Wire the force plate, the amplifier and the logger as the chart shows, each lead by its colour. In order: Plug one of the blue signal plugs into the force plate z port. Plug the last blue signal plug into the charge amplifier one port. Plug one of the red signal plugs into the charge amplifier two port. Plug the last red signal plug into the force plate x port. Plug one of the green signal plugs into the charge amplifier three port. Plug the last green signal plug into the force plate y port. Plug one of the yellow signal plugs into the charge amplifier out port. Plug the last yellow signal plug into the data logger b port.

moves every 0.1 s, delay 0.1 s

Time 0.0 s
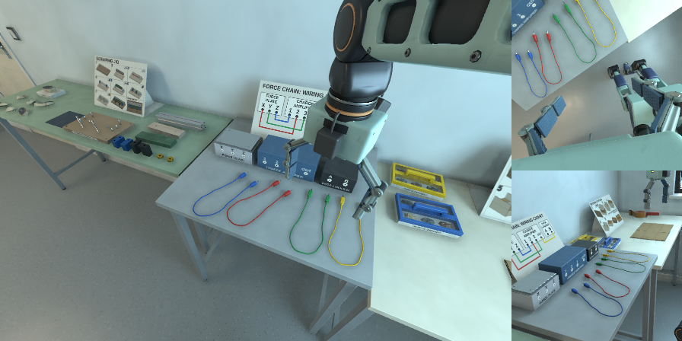C544 R532580319500600500575499434138e542498232

hold
B500501500
B499504500
B499508501
B498513501
B498516501
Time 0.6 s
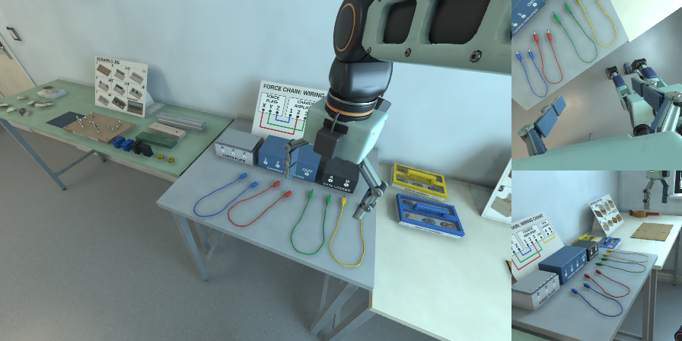C543 R532579319500600500575499434138e542498232

B497520501
B497523501
B496526501
B496529502
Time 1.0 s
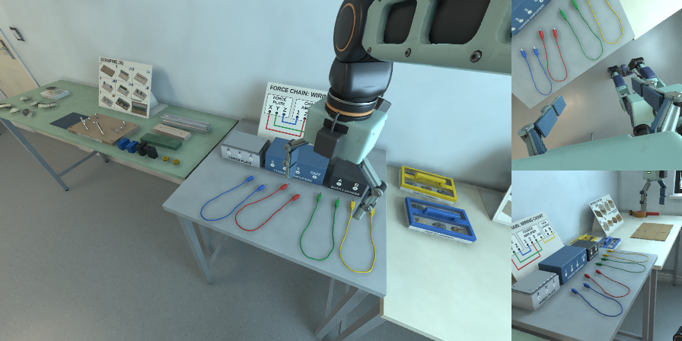C543 R532579319500600500575499434138e542498232

B496531502
B496533502
B495535502
B495537502
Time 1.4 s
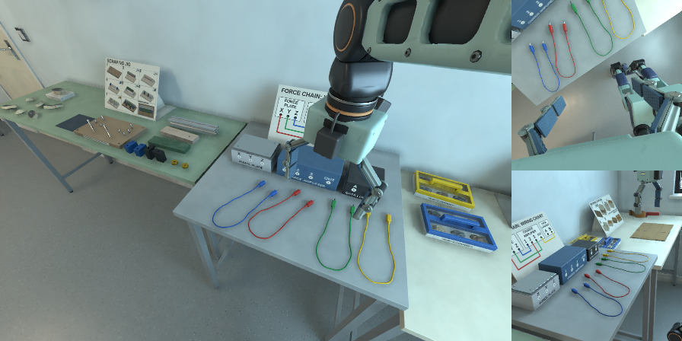C543 R532580319500600500575499434138e542498232

B495537502
B495538502
B494537503
B494537503
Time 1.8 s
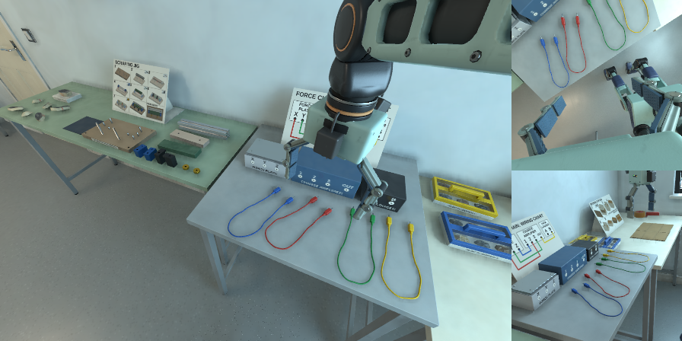C544 R532580319500600500575499434138e542498232

B495535502
B496534502
B496532502
B496530502
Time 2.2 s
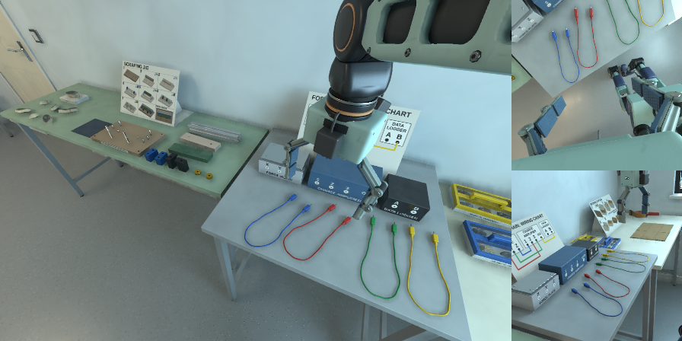C544 R532580319501600499575499434138e542498232

B496529501
B496526501
B497521501
B497517501
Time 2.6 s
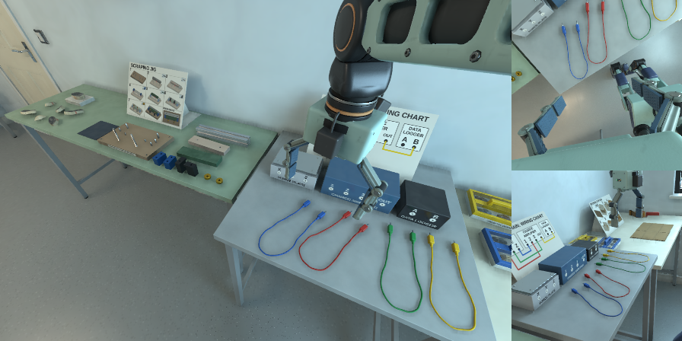C544 R532580319501600499575499434138e543498232

B498514501
B499511501
B499507501
hold
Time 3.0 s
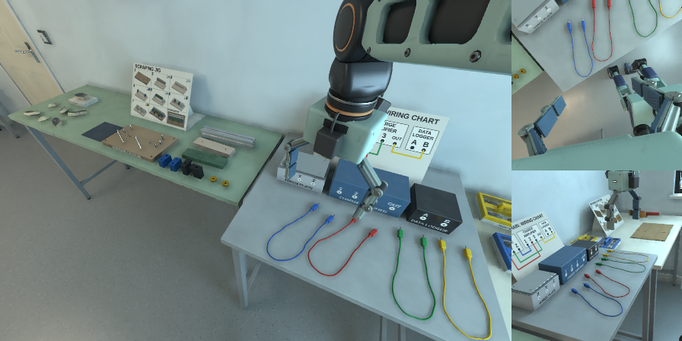C544 R532579319501600499575499434138e543498232

hold
hold
hold
hold
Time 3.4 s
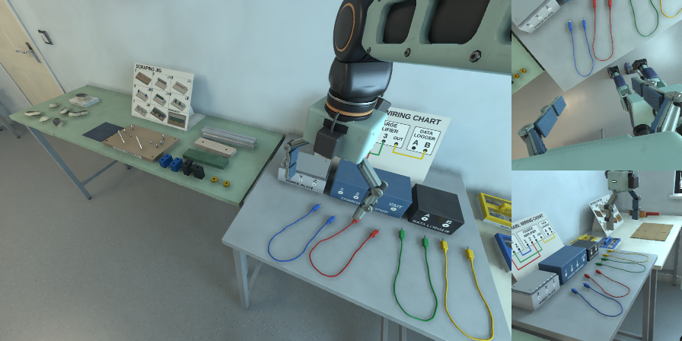C544 R532580319500600499575499434138e542498232

R502506505501500499460
R505514513502500498460
R509525523502501498460
R512534530502501498460
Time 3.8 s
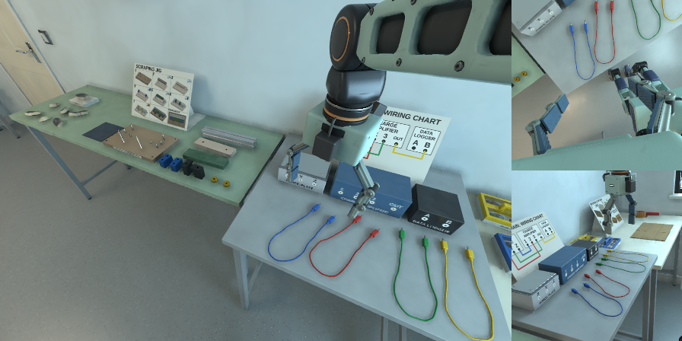C543 R534584323502600501575499434122e543498235

R514538534503501498460
R515538535503501498460
R515538535503500498460
R514538535504500498460
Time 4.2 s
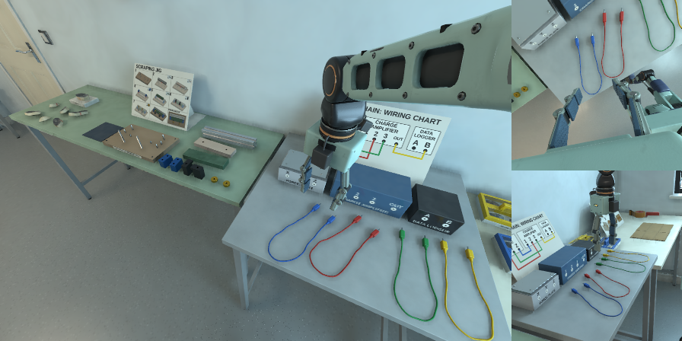C543 R540601337505600504574499433064e545501250

R514539535504501498472
R514538535503501498500
R514538535503500498500
R514539535504500498500
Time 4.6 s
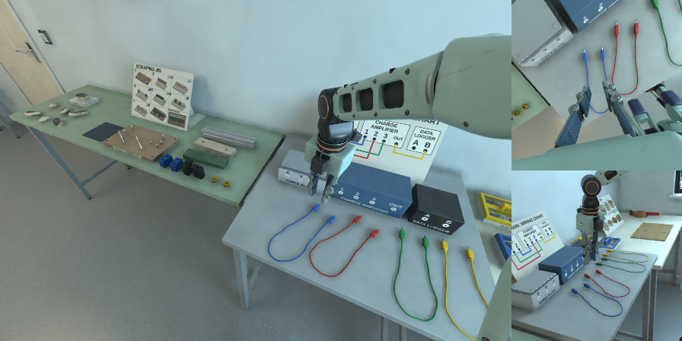C544 R546618352508599507574499432029e548508267

R514540533504501497500
R513541529504501497500
R510543522504500498500
R508542514503500498500
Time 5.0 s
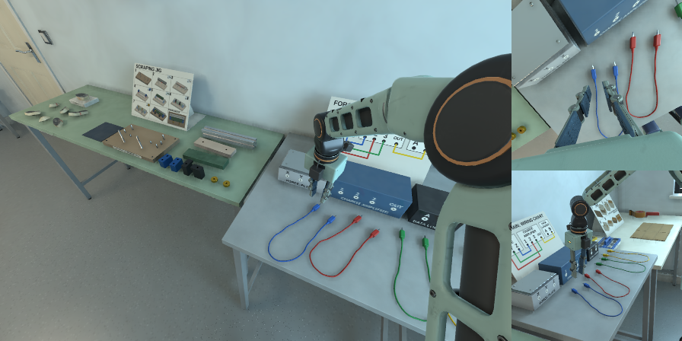C544 R551636366512599511573499432029e549518283

R505530508504500498500
R503518504504500498500
R501508501
hold
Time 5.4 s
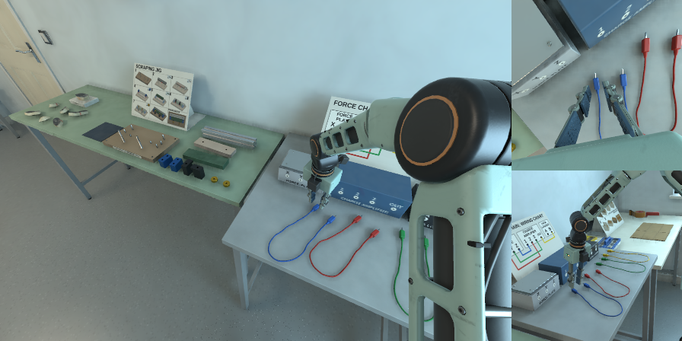C543 R553648369514598515573500432029e548524290

hold
hold
R501511502500507500500
R502522505500512500500
R501521504499508499500
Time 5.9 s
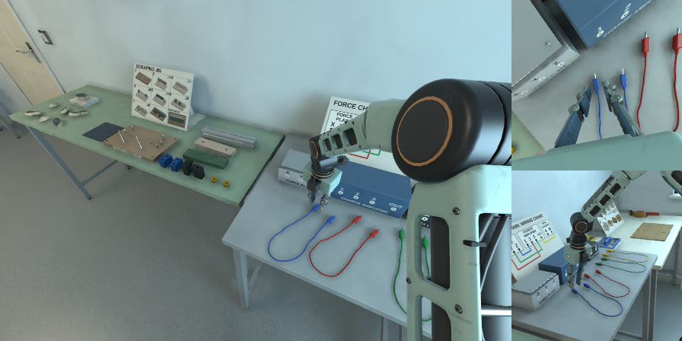C543 R553650369515598515570500429029e547525291

R502511502
hold
hold
hold
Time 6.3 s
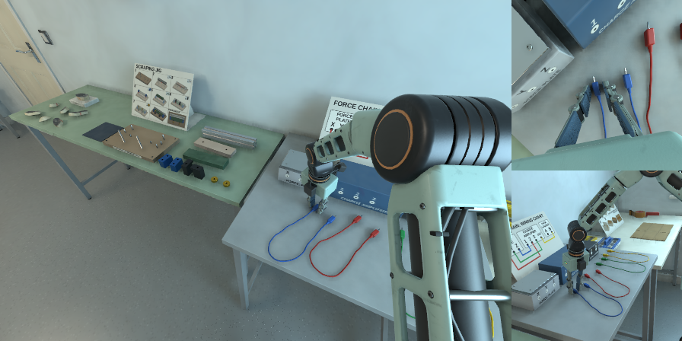C543 R554656370517598512565499424029e546530295

R500500500500500500471
hold
hold
hold
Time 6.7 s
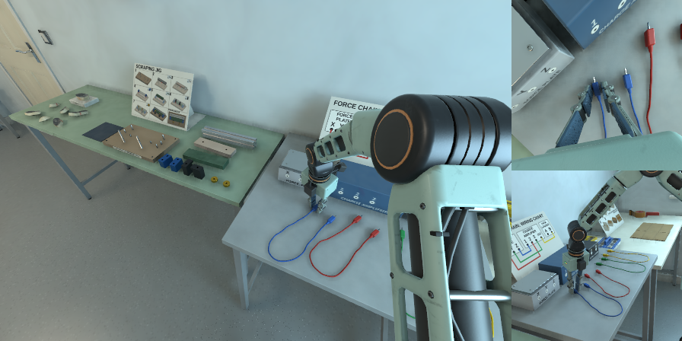C544 R554656370517598513565499424017e546530295

hold
hold
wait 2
R500496500500498500500
R500491500500496500500
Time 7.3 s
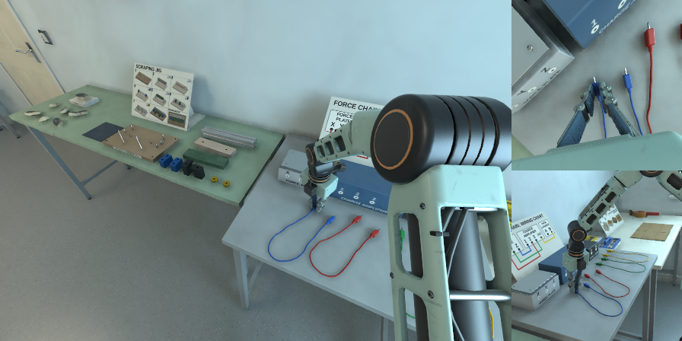C544 R554656370517598513565499424013e546530295

R499484502500491501500
R497480507500486501500
R495484516500484500500
R492492524500484500500
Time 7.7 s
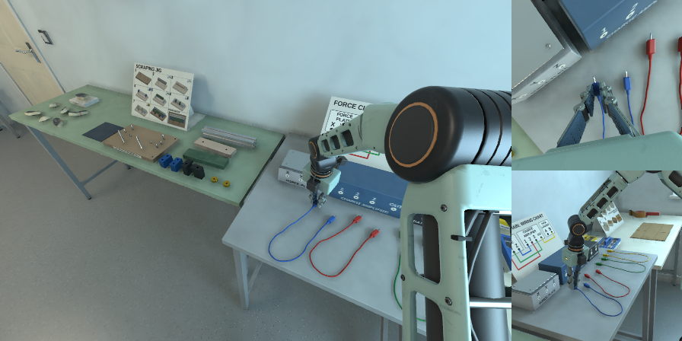C543 R553650372514598515575500433013e548527292

R493499524500484500500
R498500519501485500500
R501499513501489500500
R501499508501494501500
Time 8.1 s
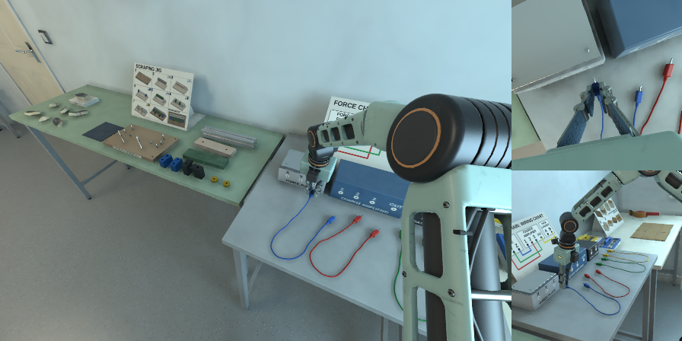C544 R551648381510598518588499453013e552531295

hold
R501500501500499500500
hold
hold
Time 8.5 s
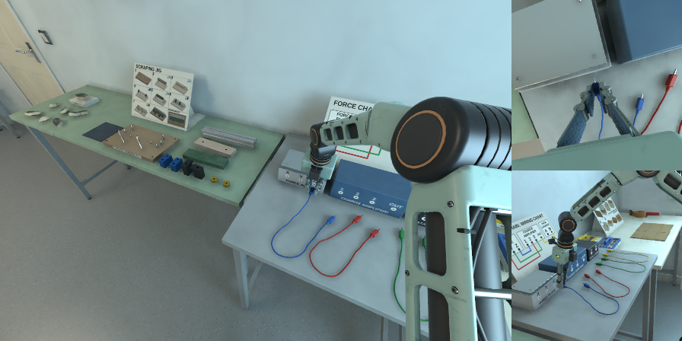C543 R551648383509598519591500459013e553532296

R500500502
R501500504
R502501506
R503501506
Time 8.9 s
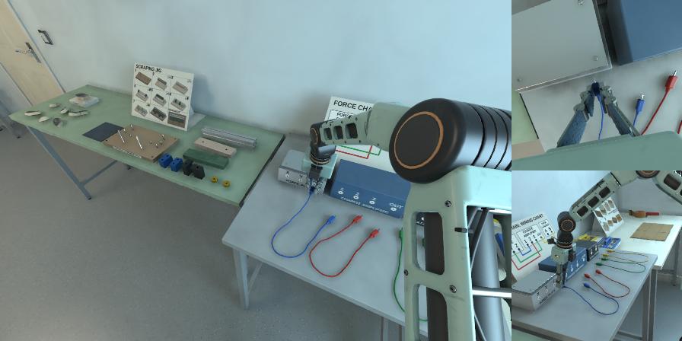C544 R552648384509598518591500459013e554533297

R504500508
R504500509501500499500
R505500510
R505499511
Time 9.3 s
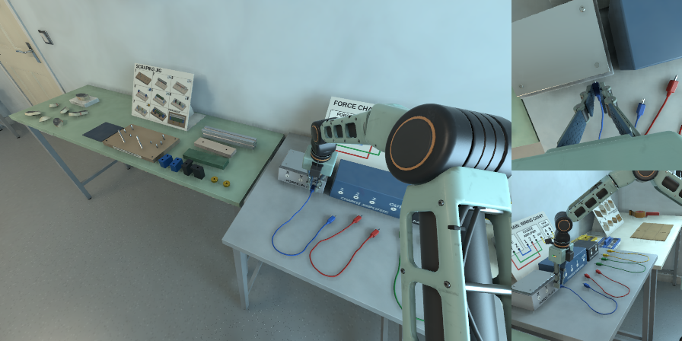C543 R553648387509598518591499459013e554535299

R505499511
R504500509
R501500503
R499500498
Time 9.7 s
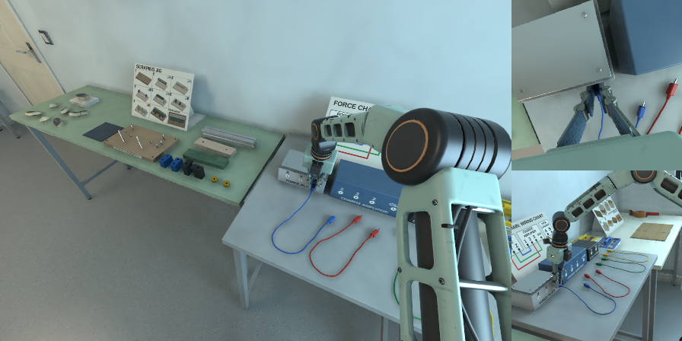C543 R554648389509598517591499459013e554537300

R499499497
hold
hold
R499499498499500500516
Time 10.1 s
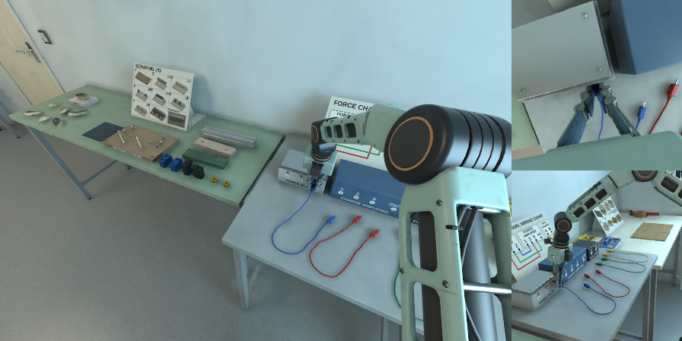C544 R553648388509598519591499459013e554535298

hold
hold
hold
hold
